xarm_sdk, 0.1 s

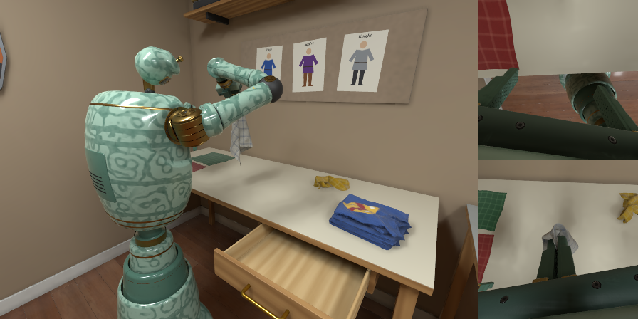R 493 -54 1267, 70 10 -71, 25 -96 12, 2. L 415 240 1010, 0 -2 -100, -26 -96 2, 108. Base. Camera -378 -823 1320, 72 63 -29, 65 -76 -1
right.set_servo_cartesian([492.7, -54.3, 1266.6, 170.7, -43.8, 21.3])
right.set_gripper_position(14)
left.set_servo_cartesian([415.0, 239.6, 1009.6, 178.9, 0.0, -15.3])
left.set_gripper_position(833)
base.move(0.0, 0.0, 0.0)

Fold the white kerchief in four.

right.set_servo_cartesian([492.8, -54.2, 1266.5, 170.7, -43.8, 21.3])
right.set_gripper_position(27)
left.set_servo_cartesian([415.1, 239.7, 1009.5, 178.9, 0.0, -15.3])
base.move(23.0, 11.5, 0.0)
